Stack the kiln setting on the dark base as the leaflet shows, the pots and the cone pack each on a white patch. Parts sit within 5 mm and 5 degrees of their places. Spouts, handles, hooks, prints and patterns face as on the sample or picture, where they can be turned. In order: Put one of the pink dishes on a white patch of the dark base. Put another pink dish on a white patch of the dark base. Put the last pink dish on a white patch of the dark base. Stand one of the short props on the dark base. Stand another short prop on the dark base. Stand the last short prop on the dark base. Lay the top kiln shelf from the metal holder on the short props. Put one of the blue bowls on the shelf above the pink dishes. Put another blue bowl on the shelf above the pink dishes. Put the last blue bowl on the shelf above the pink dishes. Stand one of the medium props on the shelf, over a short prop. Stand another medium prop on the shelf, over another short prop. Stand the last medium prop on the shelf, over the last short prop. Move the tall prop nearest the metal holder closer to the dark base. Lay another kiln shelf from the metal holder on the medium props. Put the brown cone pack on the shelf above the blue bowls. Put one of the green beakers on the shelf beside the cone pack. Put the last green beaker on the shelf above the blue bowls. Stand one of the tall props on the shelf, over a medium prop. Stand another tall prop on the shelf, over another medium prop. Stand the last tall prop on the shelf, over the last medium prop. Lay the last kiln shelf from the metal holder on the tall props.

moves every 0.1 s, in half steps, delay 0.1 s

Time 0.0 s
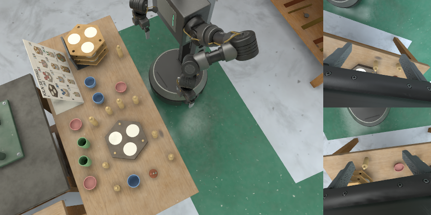C570 R473795473500600500552500414110e436714524 L531807373500600500552500414110e588717395

hold
R500494500 L500494500
R500482500e500482500 L500482500e500482500
R500464500e500464500 L500464500e500464500
R500450503e502452501 L499450502e499452502
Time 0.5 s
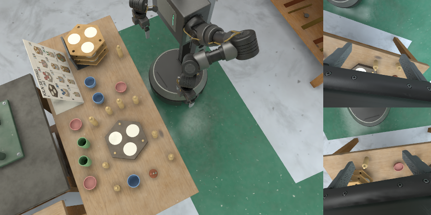C570 R473791472500600500552500414110e437711524 L531803373500600500552500414110e588713395

R500446503e502452504 L500446503e500452506
R500450500e503454503 L500450503e500454503
R500456500e500456500 L500456500e500456500
R500460500e498458499 L500460500e500458497
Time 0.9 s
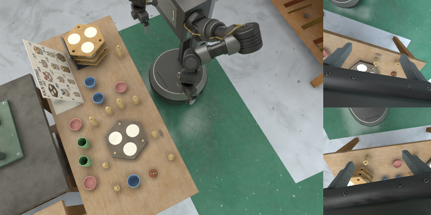C570 R473781473500600500552500414110e437701525 L531793373500600500552500414110e588704396

R500466500e495460496 L501466498e500460494
R500480500e497474495 L500480500e501474493
hold
hold
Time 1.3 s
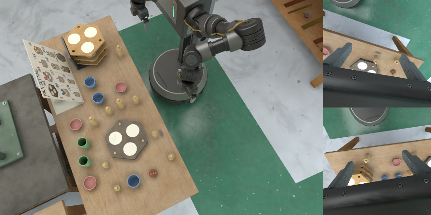C570 R474777473500600500552500414110e436696524 L532789373500600500552500414110e588698395

hold
hold
hold
B500500501
B500500506
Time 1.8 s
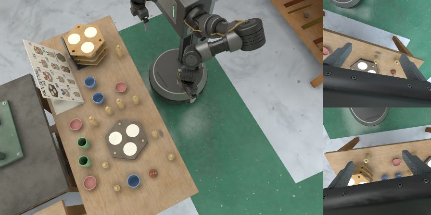C570 R474777473500600500552500414110e437696524 L532788373500600500552500414110e588698395

B500500514
R500500500 B500500524
L503500500 B500500533
R503500500 B500500541
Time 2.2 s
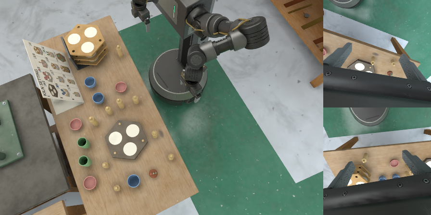C570 R476777469500600500557500418110e436696518 L540788373500600500557500418110e595698398

L504500501 B500500549
B500500556
B500500563
B500500568
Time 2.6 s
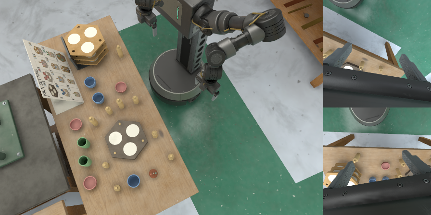C570 R485777460500600500569500427110e438696502 L563789376500600500569500427110e614698409

R502500499 B500500573
L503498500 B500500579
B500500582
B500500586
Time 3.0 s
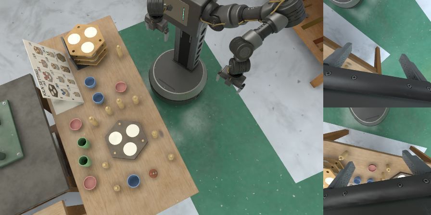C570 R500777450500600500583500444110e445696481 L594788385500600500583500444110e636698429

B500500587
B500500587
B500500588
B500500588
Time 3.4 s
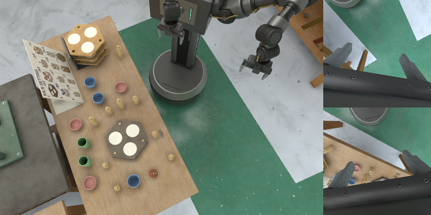C570 R518777443500600500594500466110e457696460 L626788403500600500594500466110e656698456

B500500586
B500500583
B500500578
B500500574
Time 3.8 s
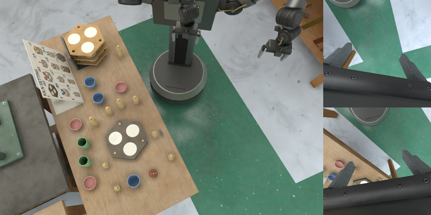C570 R537777441500600500599500489110e474696443 L651789428500600500599500489110e668698486

B500500570
L498500500 B500500564
B500500556
B500500550
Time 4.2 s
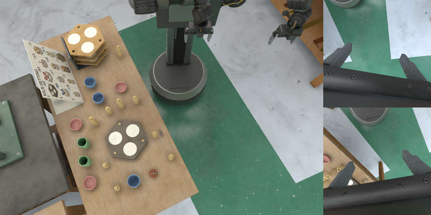C570 R552777443500600500600500508110e489696433 L667789451500600500600500508110e672699511

B500500542
L497498497 B500500534
R496500499 B500500525
B500500516
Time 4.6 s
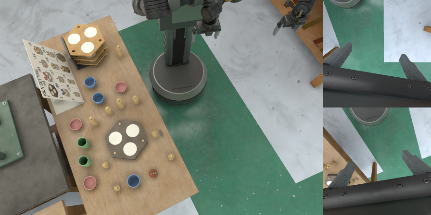C570 R559777445500600500598500518110e498696428 L673788464500600500598500518110e672698525

R496500499 L497500497
B504500501
B511500499
B521500499
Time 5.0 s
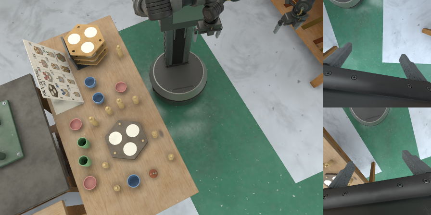C570 R560777444500600500598500519110e499696426 L673788464500600499598500519110e673698524

L502502494 B530500500
B539500500
B547500500
B554500499
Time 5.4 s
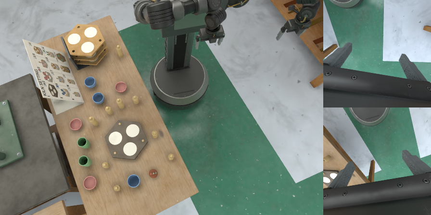C570 R563777429500600500598500519110e502696411 L677788450500600500598500519110e675698510

B560500499
B565500499
B569500500
B571500500
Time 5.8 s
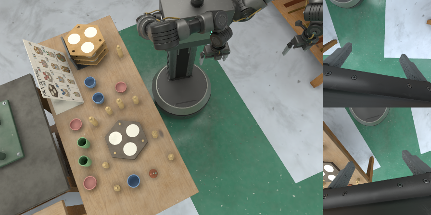C570 R568777403500600500598500519110e507696386 L681788423500600500598500519110e680698484

B574500500
B575500499
B575500499
B573500500
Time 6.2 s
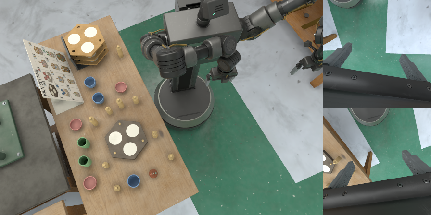C570 R574777373500600500598500519110e513696356 L687789393500600500598500519110e686698454

B569500500
B566500500
B560500499
B554500500
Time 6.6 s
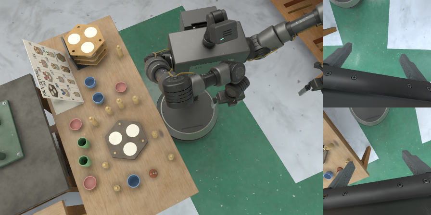C570 R579777346500600500598500519110e518696330 L692789366500600500598500519110e691698427

R499498504 B546500500
B539500500
B531500499
B522500500
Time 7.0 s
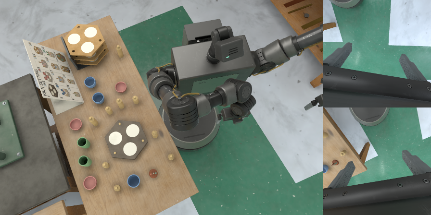C570 R582777330500600500598500519110e521696313 L695789350500600500598500519110e695698410

B512500500
B504500499
B500500494
B499500486
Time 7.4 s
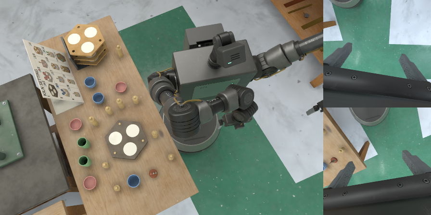C570 R582777327500600500598500518110e521696310 L696789346500600500598500518110e695698407

B500500477
L498500495 B500500469
L498500493 B500500462
B500500455
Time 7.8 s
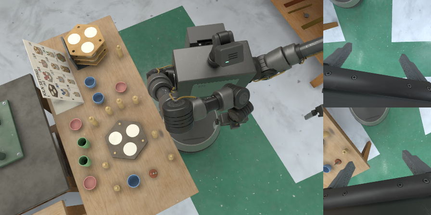C570 R576777325500600500599500510110e514696314 L691789335500600500599500510110e695698396

B500500448
R498500502 L498498502 B500500442
R496500499 B500500436
B500500430
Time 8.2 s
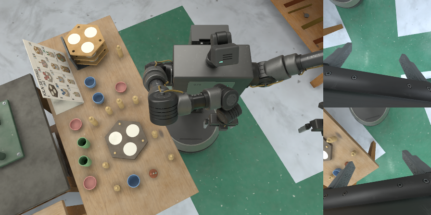C570 R563777324500600500600500494110e500696322 L678788315500600500600500494110e692698374

B500500425
L498500500 B500500421
B500500418
L498498500 B500500415
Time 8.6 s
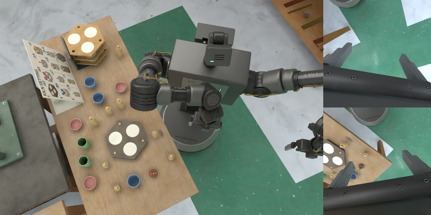C570 R545777325500600500596500472110e483696337 L656789291500600500596500472110e682698345

B500500413
B500500412
B500500410
B500500410
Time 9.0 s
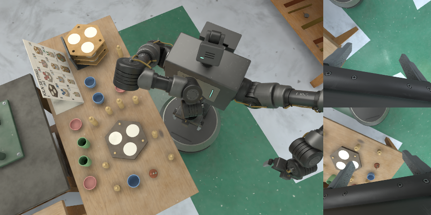C570 R526777331500600500586500449110e470696358 L625788270500600500586500449110e664698316

B500500412
B500500413
B500500416
B500500419
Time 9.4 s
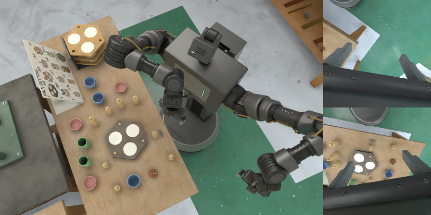C570 R510777341500600500571500430110e461696382 L590788258500600500571500430110e639698293

B500500424
L501500502 B500500428
B500500432
B500500438
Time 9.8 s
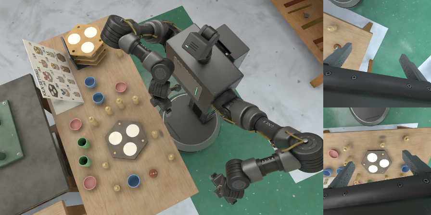C570 R498777353500600500555500416110e459696403 L559788255500600500555500416110e615698279

B500500445
B500500451
L503500500 B500500458
B500500466
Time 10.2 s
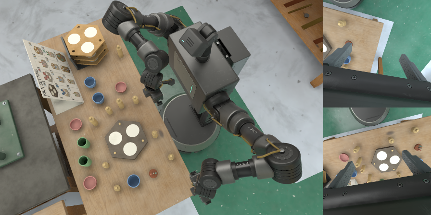C570 R491777362500600500542500409110e460696417 L538788257500600500542500409110e597698272

R503500499 B500500474
B500500481
L503500499 B500500489
R501500498
